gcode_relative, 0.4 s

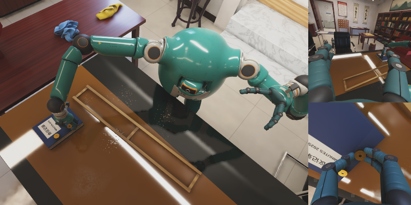R 400 -617 822, -1 -1 -100, -12 99 -1, 19, tips 0 -19 145, 12 18 146, -12 17 146. L 390 173 1281, 58 -81 -7, -81 -58 6, 126, tips 0 75 145, 12 -74 147, -12 -74 147. Base. Camera 808 -193 1904, -51 1 -86, -14 99 9

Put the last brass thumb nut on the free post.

T1 G91 G1 X-1.6 Y-0.7 Z-0.1 A-0.3 B-0.9 C-46.8 S4.3
T1 M100 (thumb) 0.0 -1.7 0.8
T1 M100 (index) 0.0 1.8 0.9
T1 M100 (middle) 0.0 1.8 0.0
